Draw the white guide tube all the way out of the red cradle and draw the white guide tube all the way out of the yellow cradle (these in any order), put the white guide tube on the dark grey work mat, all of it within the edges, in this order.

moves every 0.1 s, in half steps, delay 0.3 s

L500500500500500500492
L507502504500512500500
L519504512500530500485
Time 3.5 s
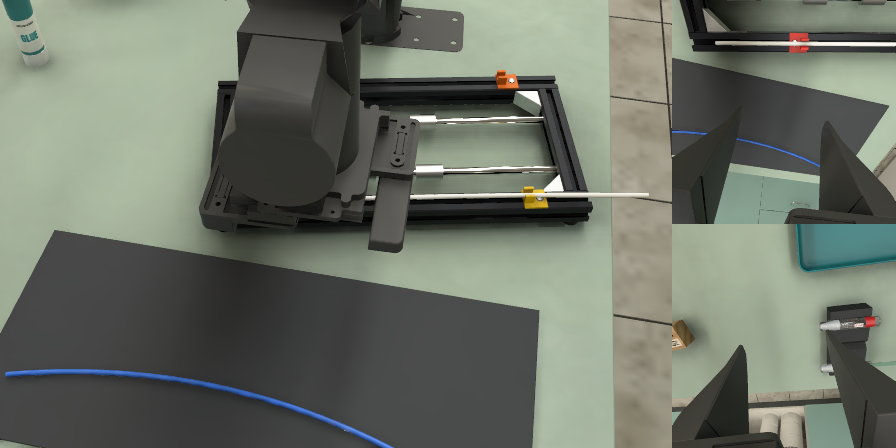C551 R353615368501600502599499488075 L500617351500600502599501488075

L535506524499552501500
L551504534499568501484
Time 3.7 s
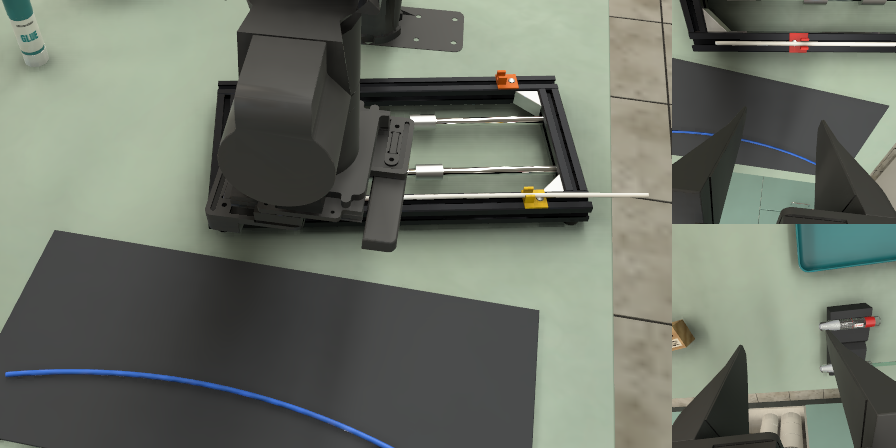C551 R353615368501600502599499488075 L501617351500600502599501486067

L562504539497582503500
L570506543497592503487
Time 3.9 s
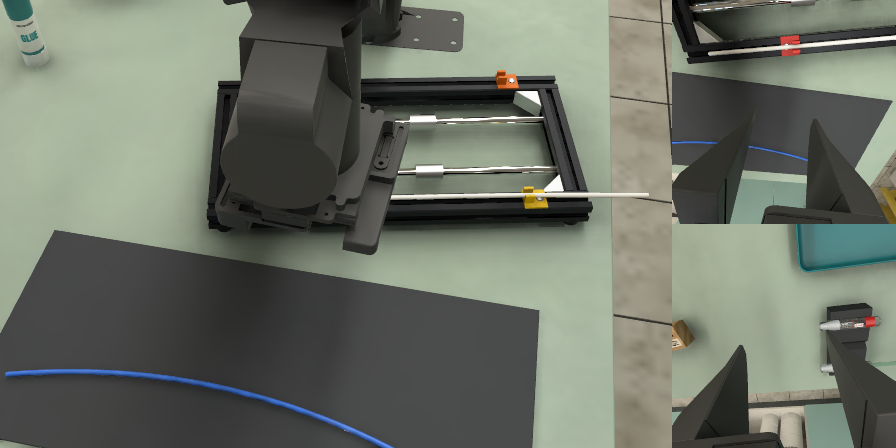C551 R353615368501600502599499488075 L504618354500600503595501470052

L568512544497594503500
L562518542497594503494
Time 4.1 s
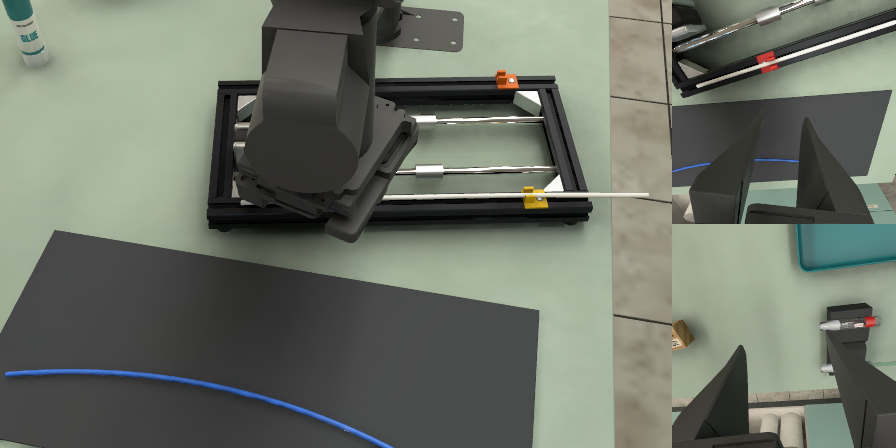C551 R353615368501600502599499488075 L509619357500600503584502446036

L551526536497590503500
L536530526499578501500
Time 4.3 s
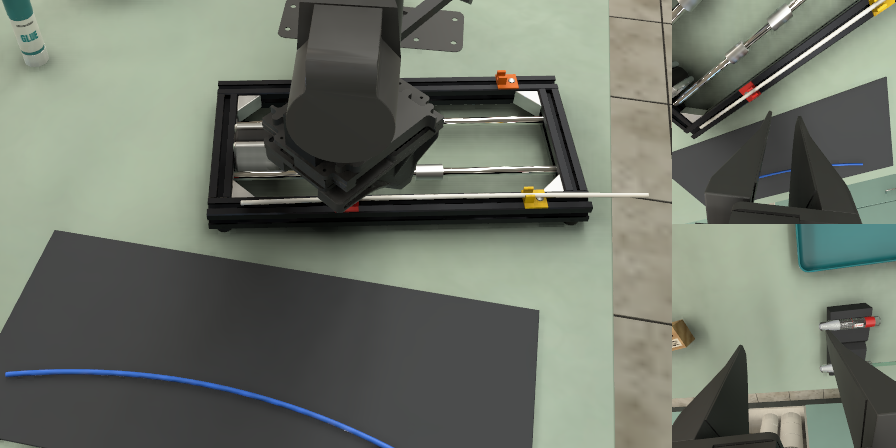C551 R353615368501600502599499488075 L516620361500600503563502422023

L523530516499560501500
L512526508499542501500
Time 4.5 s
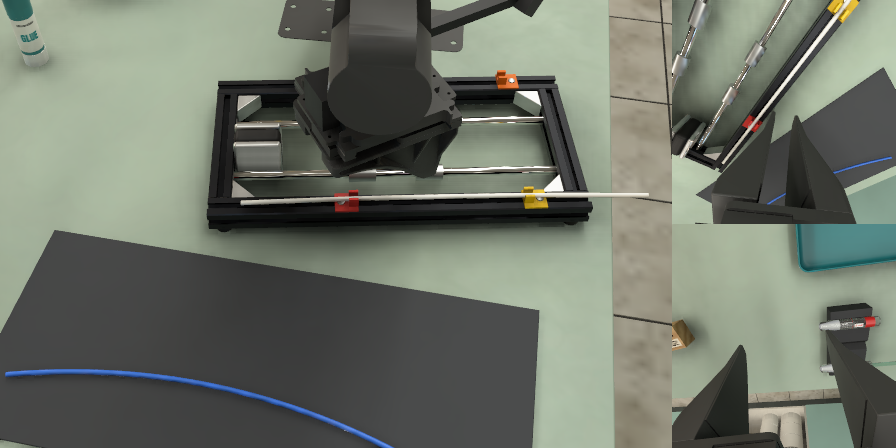C551 R353615368501600502599499488075 L522623365500600502535502407017

L506518503497522500500
hold
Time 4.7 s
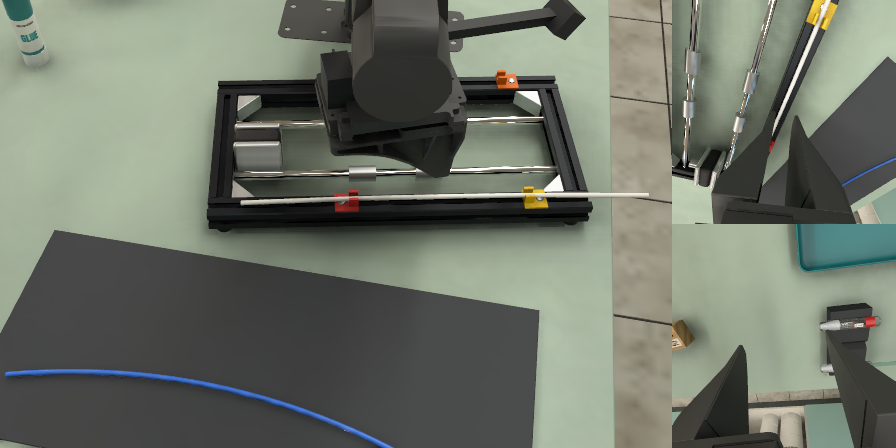C551 R353615368501600502599499488075 L524626367500600503514503401017

hold
hold
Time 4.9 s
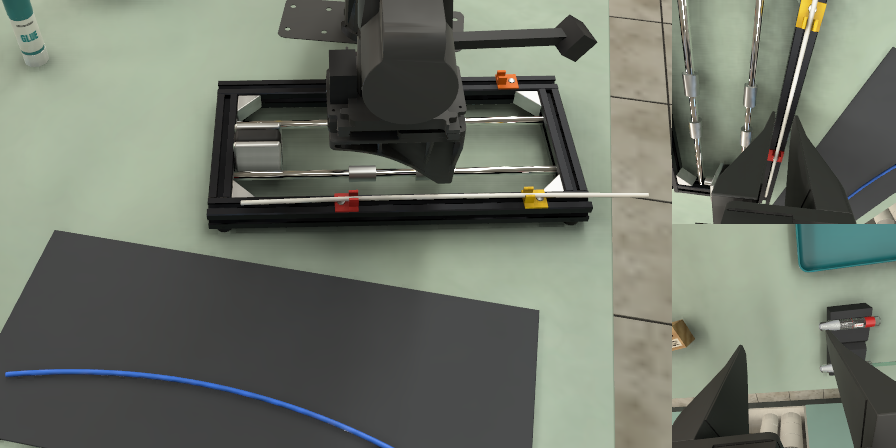C551 R353615368501600502599499488075 L524628367500600503505503400017

L503508497499498501500
L504518496500496500500
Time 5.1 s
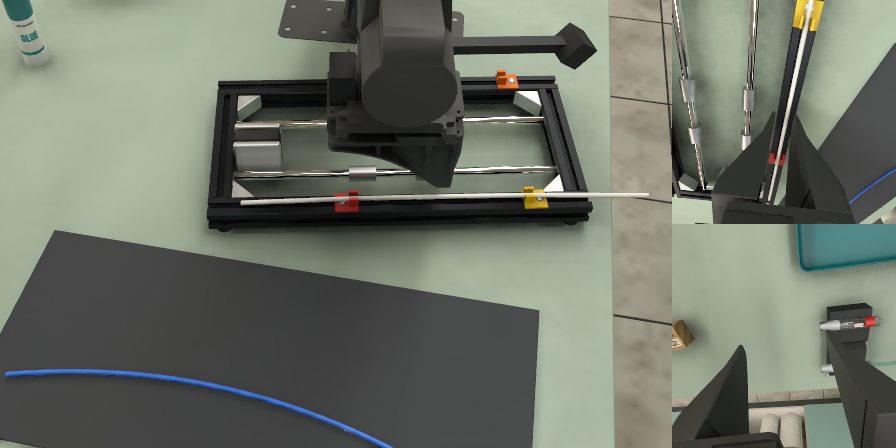C551 R353615368501600502599499488075 L524628367500600502504502400017

L504526496500494500500
L504530498
L503528503
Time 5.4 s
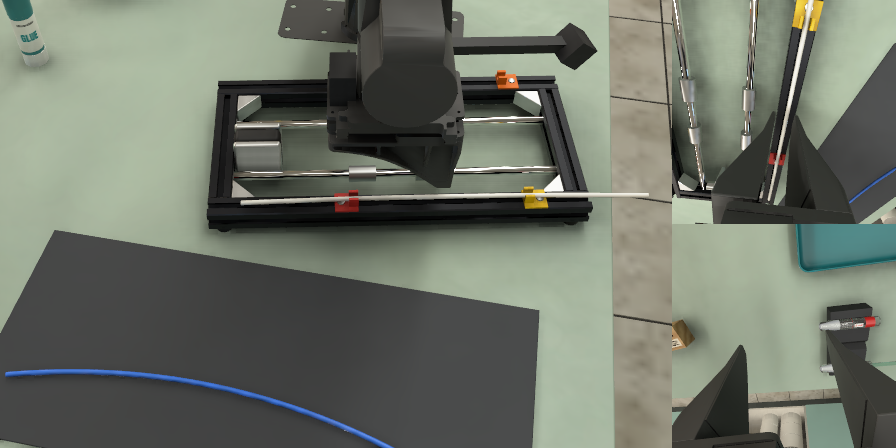C551 R353615368501600502599499488075 L525629366500600502505502400017

L502526504
L502520504
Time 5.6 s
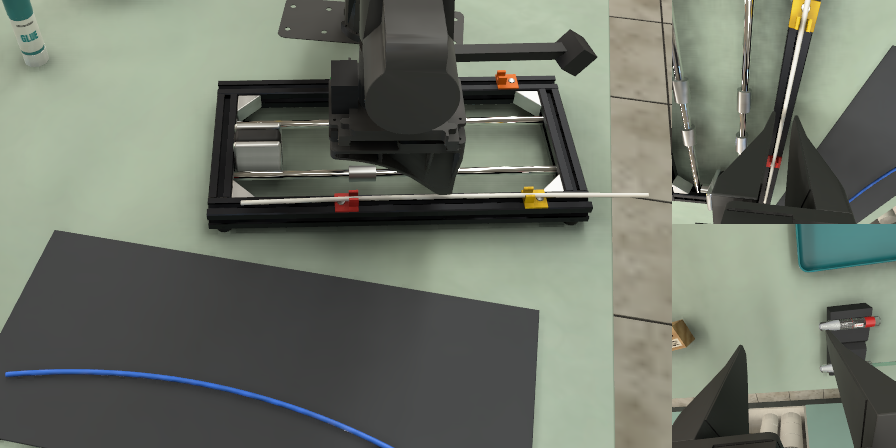C551 R353615368501600502599499488075 L525631366500600501507501400017

L500518503
hold
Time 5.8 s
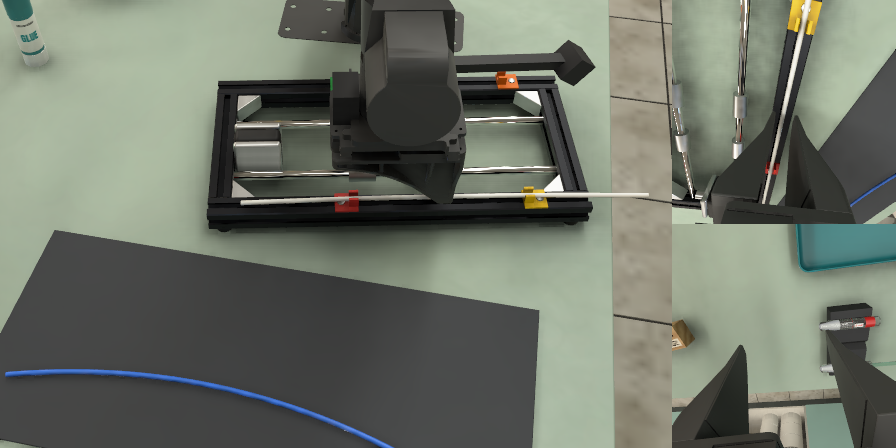C551 R353615368501600502599499488075 L525633366500600501507501400017

hold
hold
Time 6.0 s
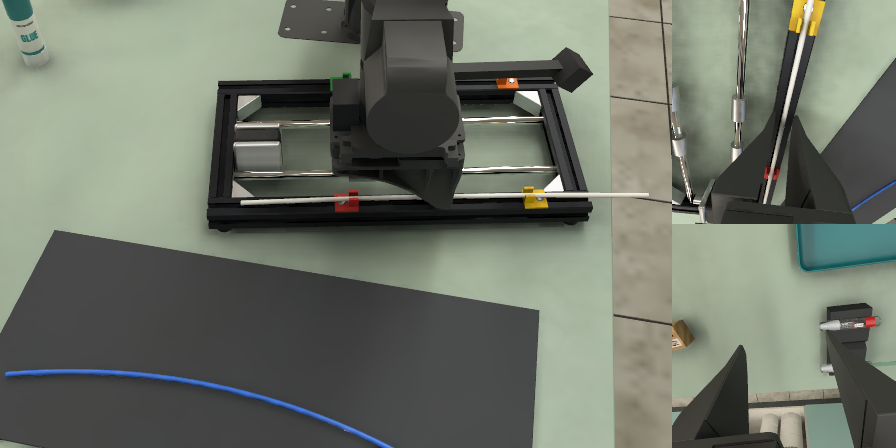C551 R353615368501600502599499488075 L525634366500600501507501400017

L502508504503498500483
hold
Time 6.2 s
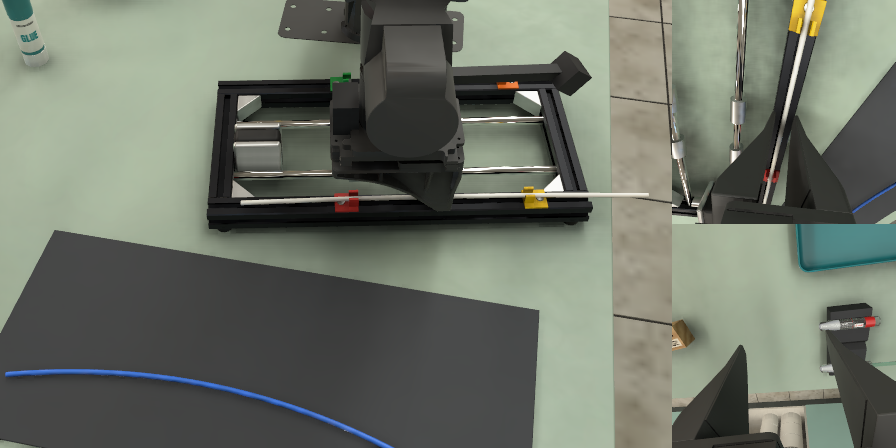C551 R353615368501600502599499488075 L525635366500600501507501400017

L500506503
hold
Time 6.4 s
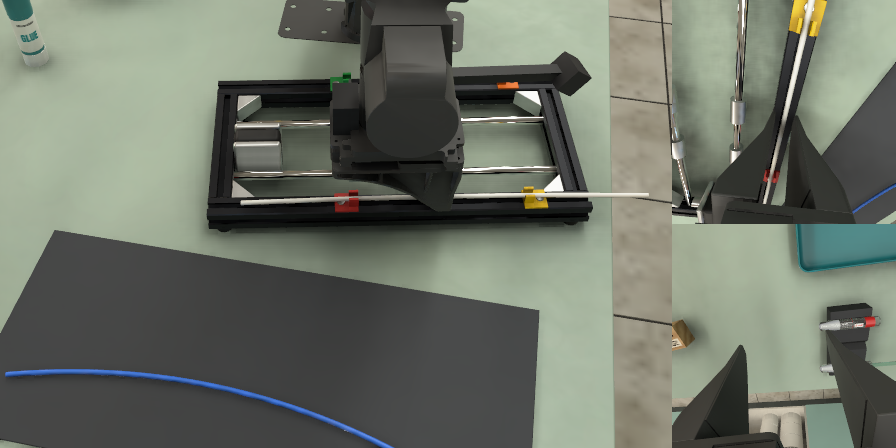C551 R353615368501600502599499488075 L525635366500600501507501400008

L502504504
L503492503
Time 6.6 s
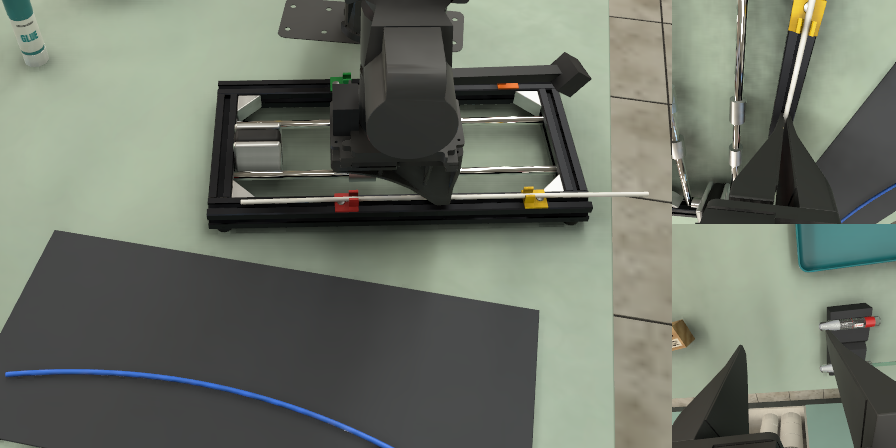C551 R353615368501600502599499488075 L525635366500600501507501400002

L501478501
L501460499
L501448496
L501444496
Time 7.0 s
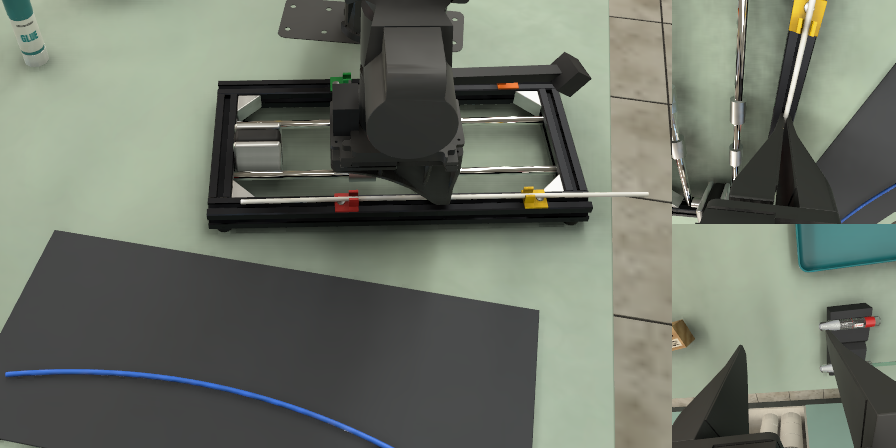C551 R353615368501600502599499488075 L525634366500600502507502400002

L501448496
L503466497
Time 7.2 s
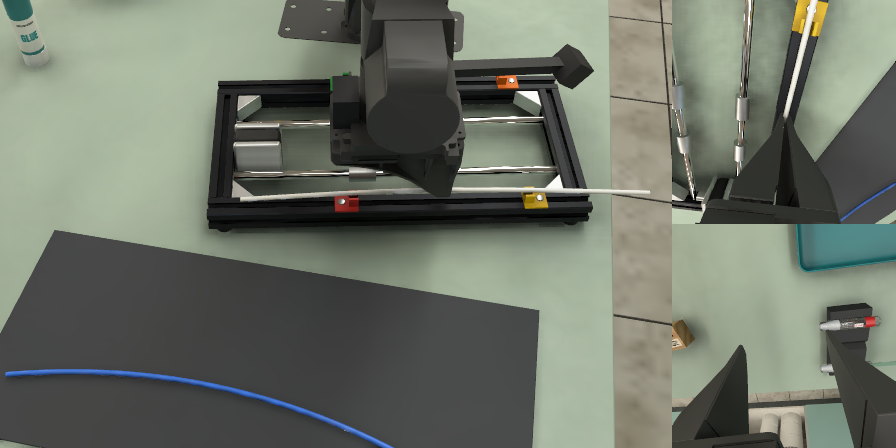C551 R353615368501600502599499488075 L525631366500600504507504400002

L503480497
hold
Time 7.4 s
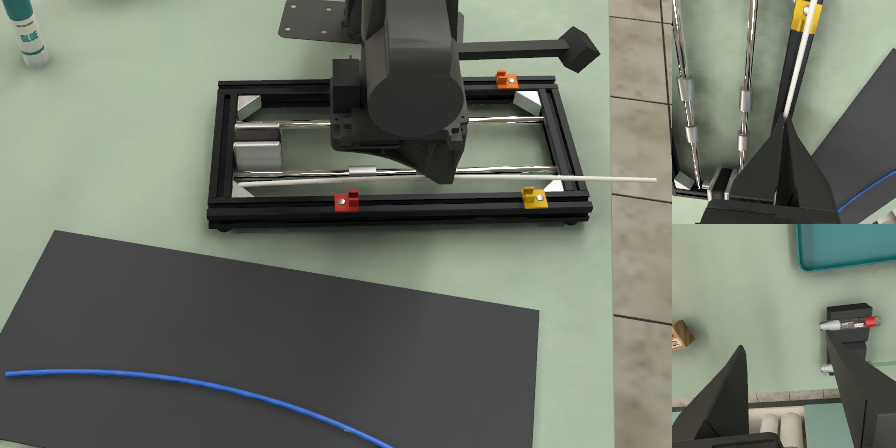C551 R353615368501600502599499488075 L525626366500600504507504400002

hold
L481492482496502499500
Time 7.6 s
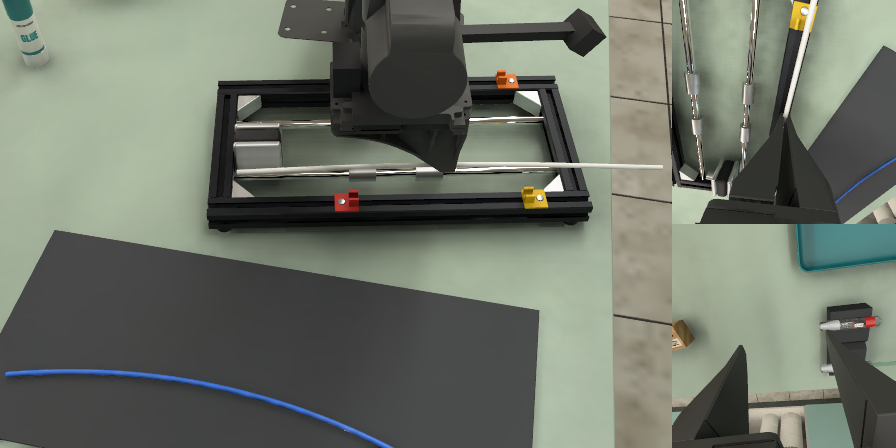C551 R353615368501600502599499488075 L525624366500600504507504400002

L458492463496506499500
L431496445497510500500
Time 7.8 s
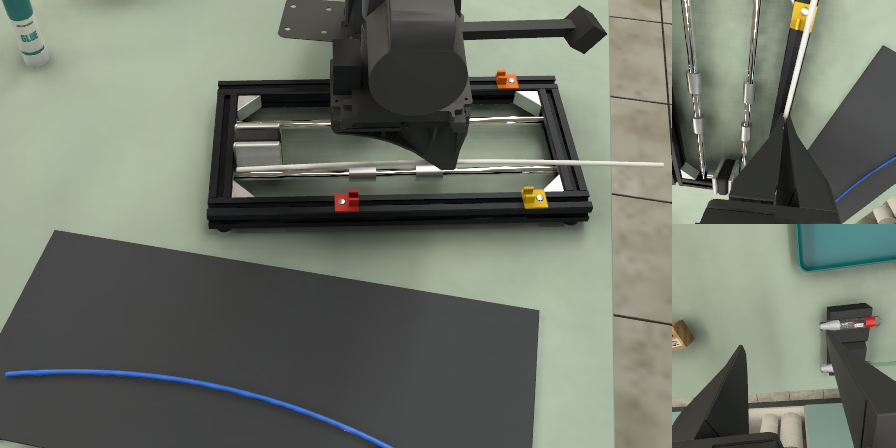C551 R353615368501600502599499488075 L525624366500600504507504400002

L413504432500514500500
L401506427501516501500
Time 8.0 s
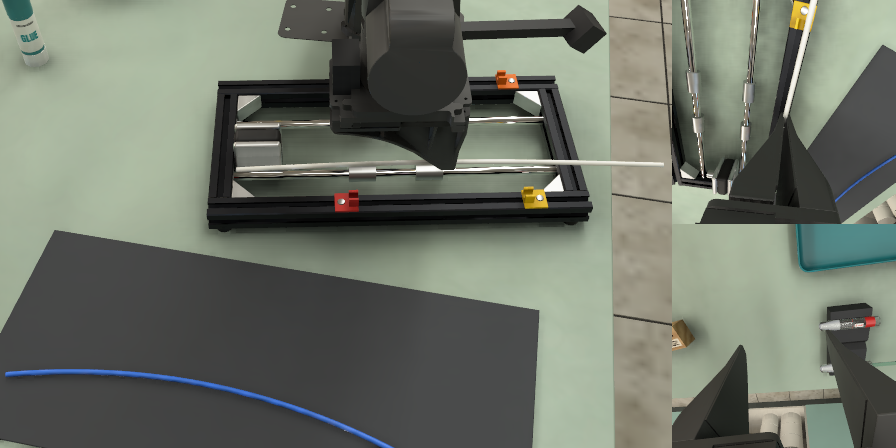C551 R353615368501600502599499488075 L523623365500600502506502400002

L398506427503516500500
L400516429501516499500
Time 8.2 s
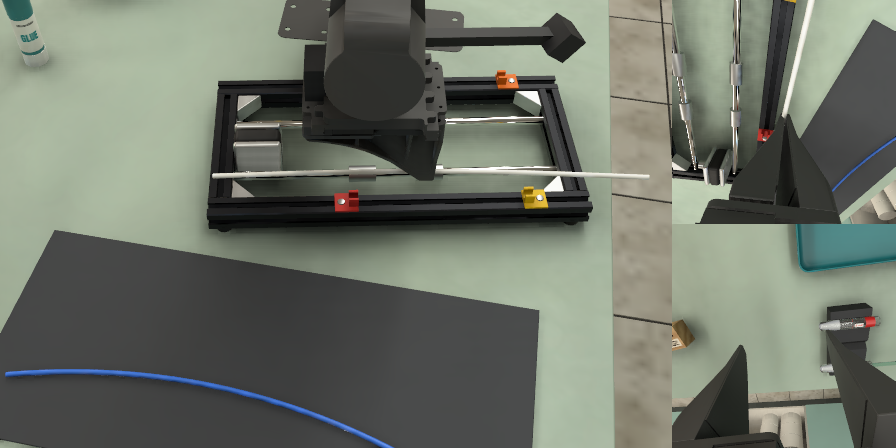C551 R353615368501600502599499488075 L516623359500600501502501400002

L403534434501514499500
L427558452503512500500
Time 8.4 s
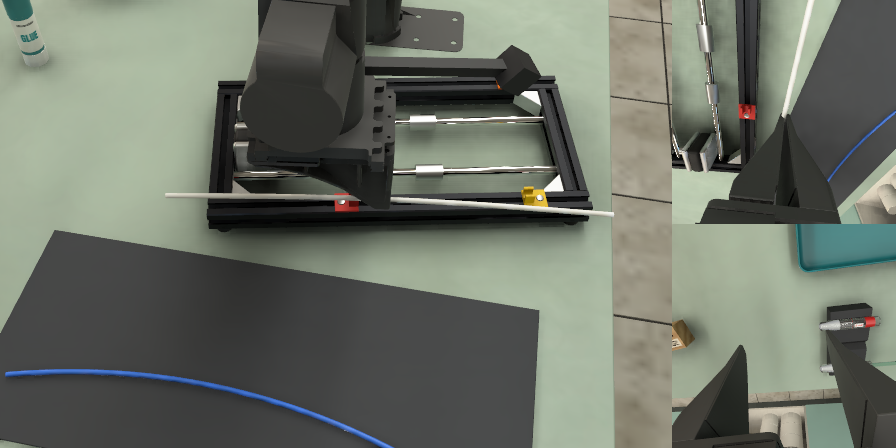C551 R353615368501600502599499488075 L506624351499600501496501400002

L454574468501510501500
L475570485500506500500
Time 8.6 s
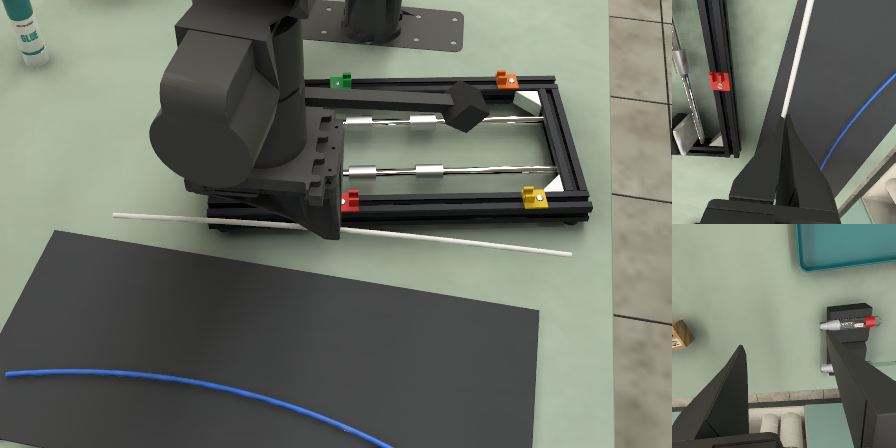C551 R353615368501600502599499488075 L496625344500600501491501400002

L490558493
L499546501
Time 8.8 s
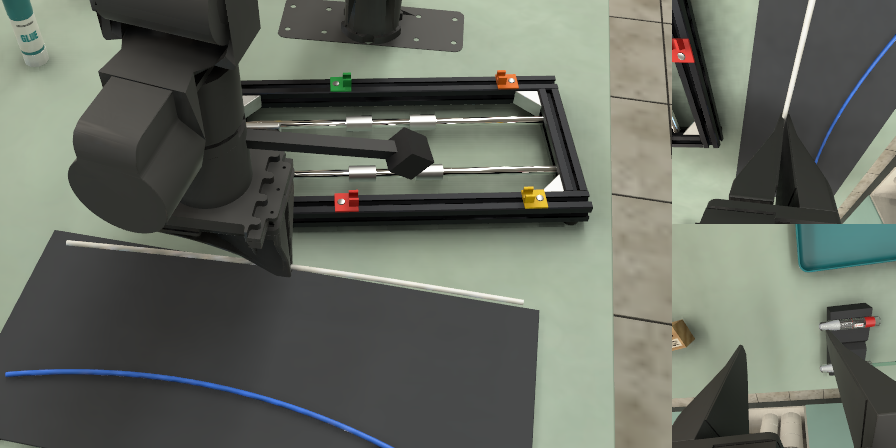C551 R353615368501600502599499488075 L490631340500600502487502401002

L499540504
L500530506
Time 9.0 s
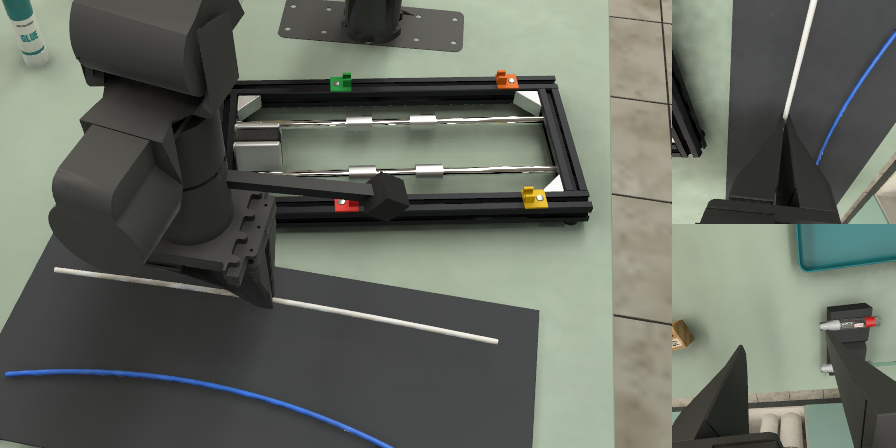C551 R353615368501600502599499488075 L488636338499600501486500401002

L502524504
hold
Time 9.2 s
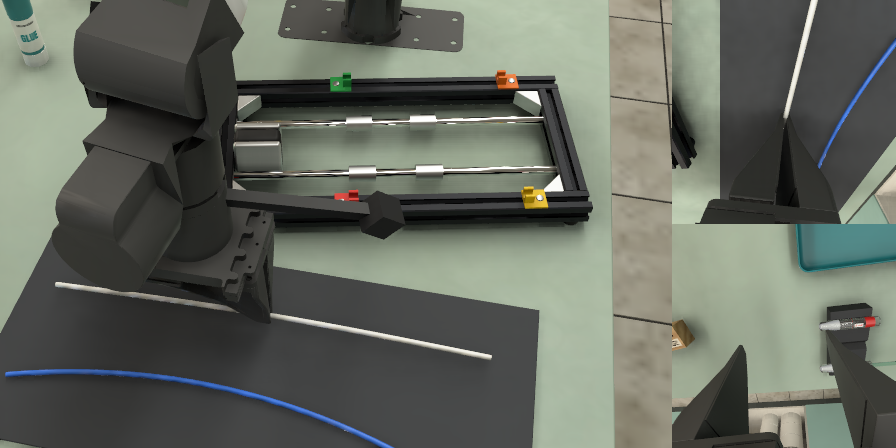C551 R353615368501600502599499488075 L488639338499600500486500401002

hold
L502514504503500500510
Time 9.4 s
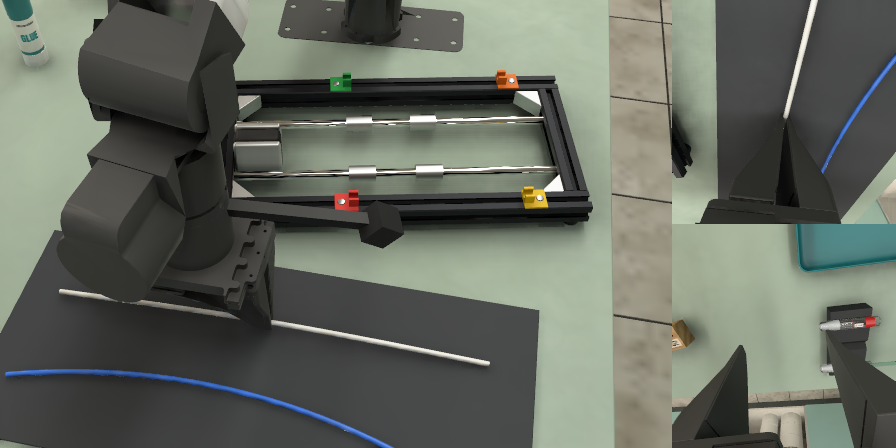C551 R353615368501600502599499488075 L488641338499600501486500401002

L502514504503500500508
hold
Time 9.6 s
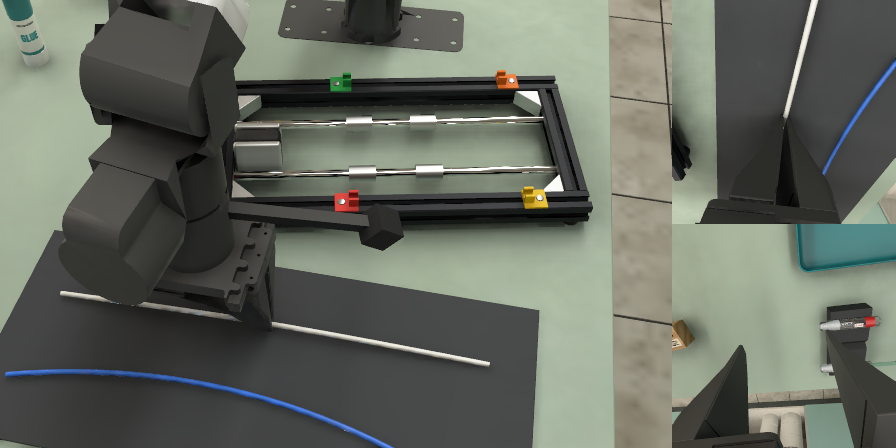C551 R353615368501600502599499488075 L488641338499600501486500401002

hold
L502512510506500497504
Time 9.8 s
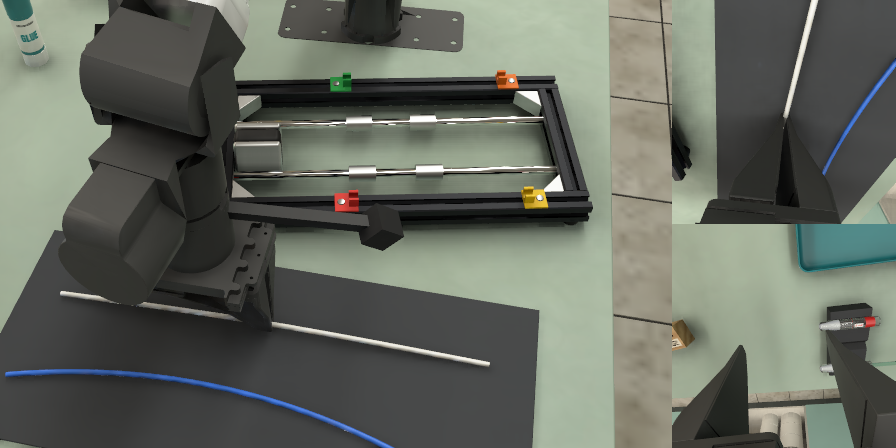C551 R353615368501600502599499488075 L488641337499600499486499401012

L502498510
L503478511504500498532
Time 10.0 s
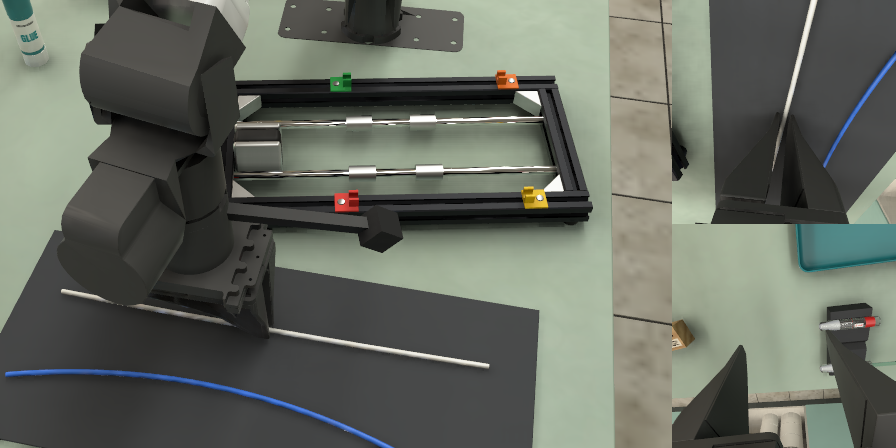C551 R353615368501600502599499488075 L488641337499600500486499401010

L505446515
L505412521500500500538
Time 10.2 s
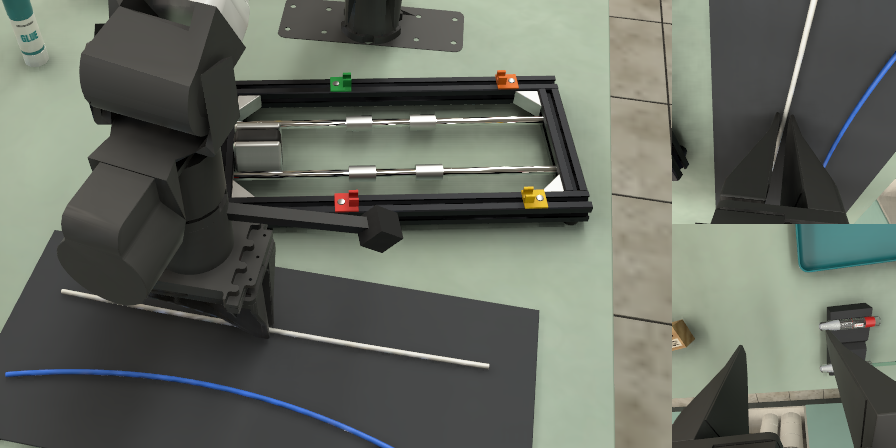C551 R353615368501600502599499488075 L488641338499600500486500401014

L505390524
L508388527
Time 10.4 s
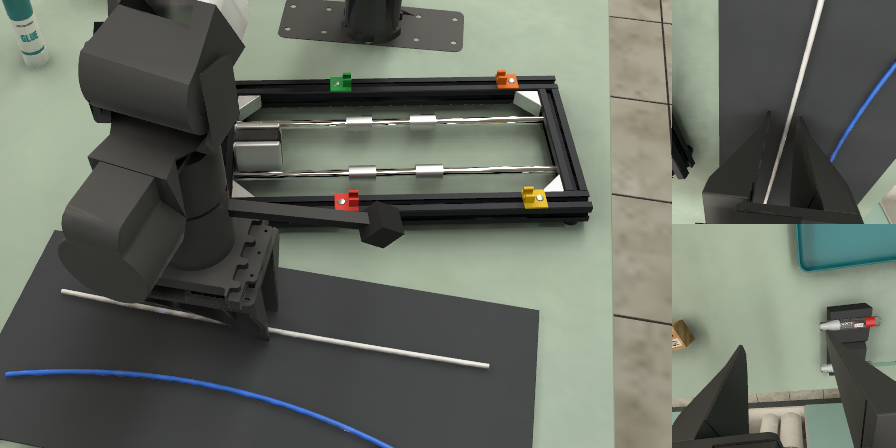C551 R353615368501600502599499488075 L489640340500600503486503401044

L505408530
L502432527
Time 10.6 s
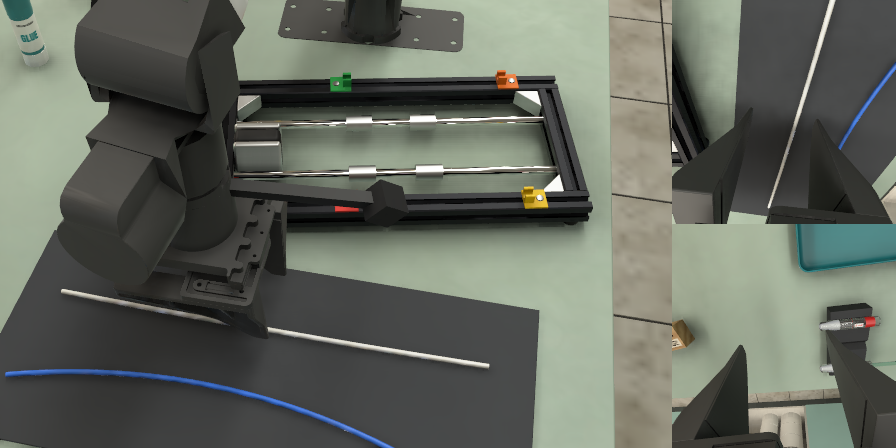C551 R353615368501600502599499488075 L490632342501600505486505401074

L501458517
hold
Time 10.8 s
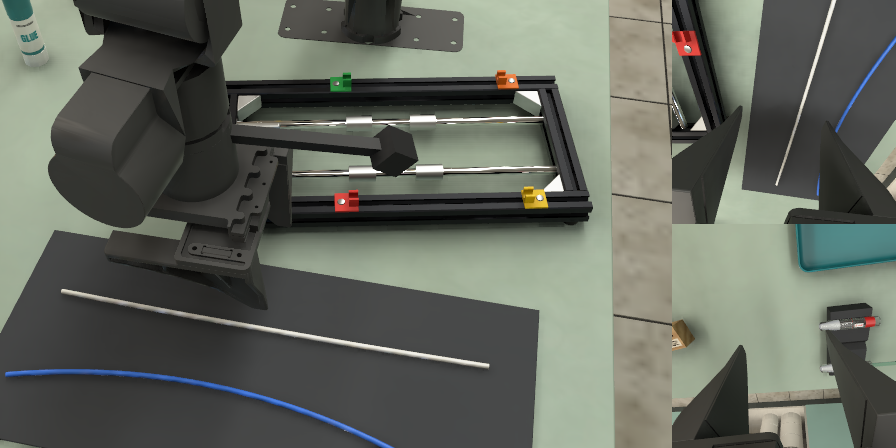C551 R353615368501600502599499488075 L491622345500600503486503401074

hold
L496486499496500502500
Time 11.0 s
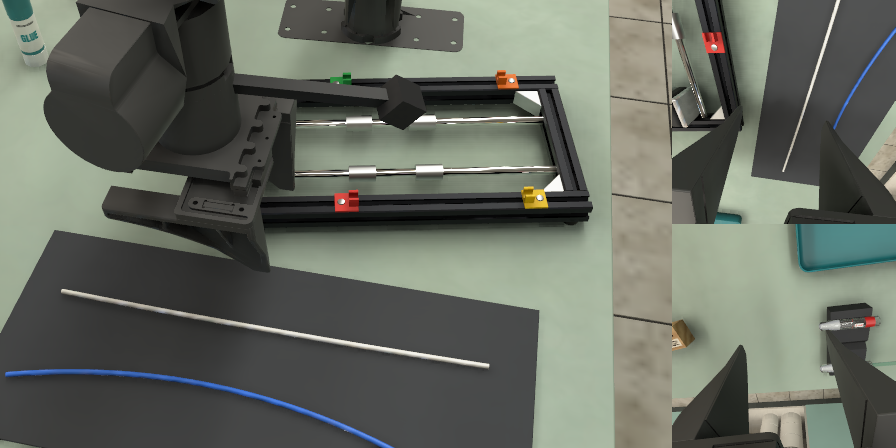C551 R353615368501600502599499488075 L491618347500600503486503401074

hold
hold
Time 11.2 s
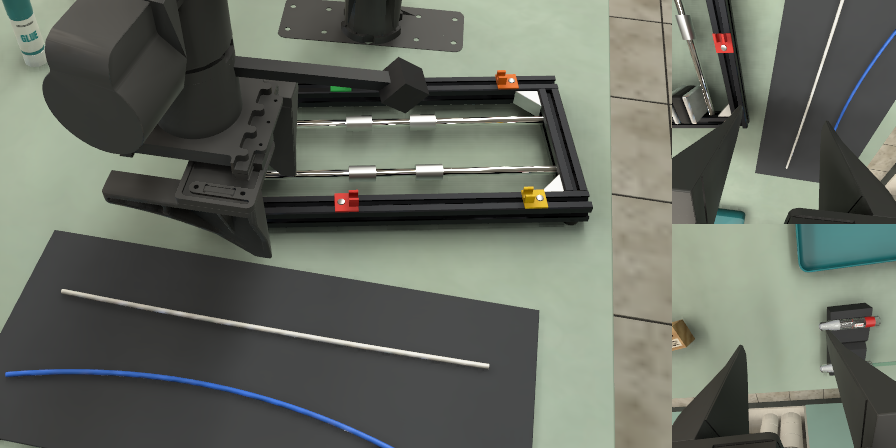C551 R353615368501600502599499488075 L491617348500600504486504401074

hold
hold
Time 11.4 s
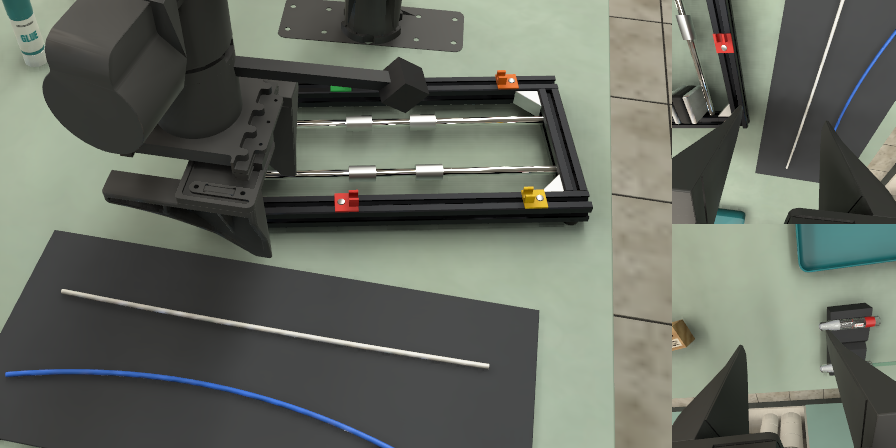C551 R353615368501600502599499488075 L491617348500600504485504401074

hold
hold
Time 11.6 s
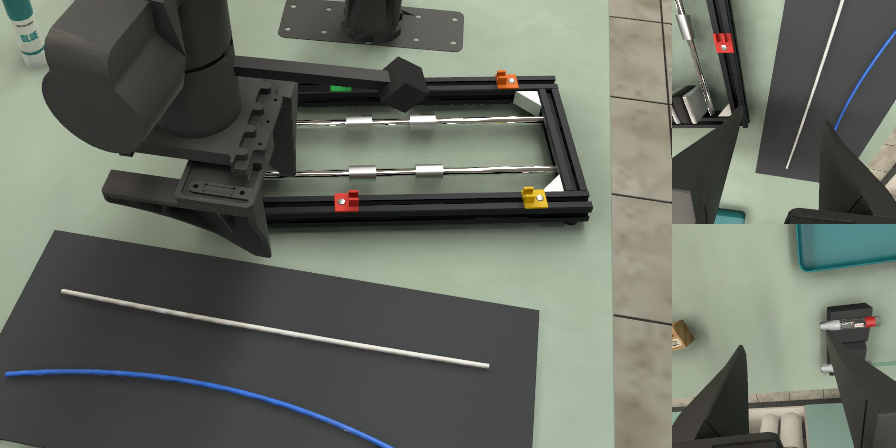C551 R353615368501600502599499488075 L491617348500600504485504401074

hold
hold
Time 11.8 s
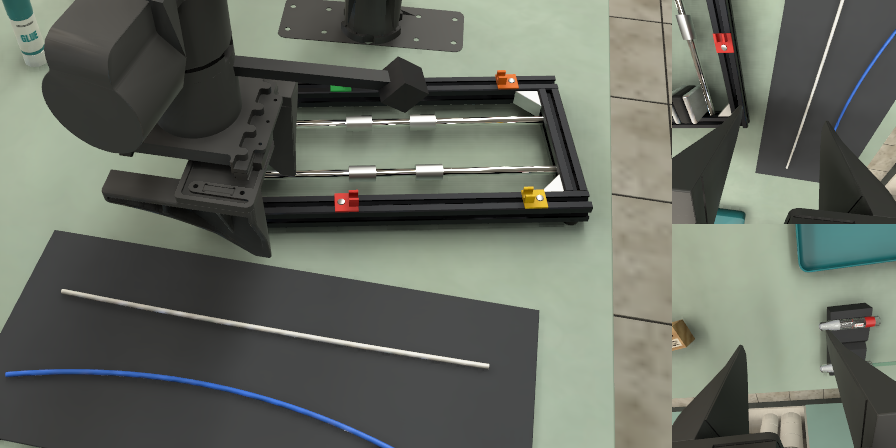C551 R353615368501600502599499488075 L491617348500600504485504401074

done
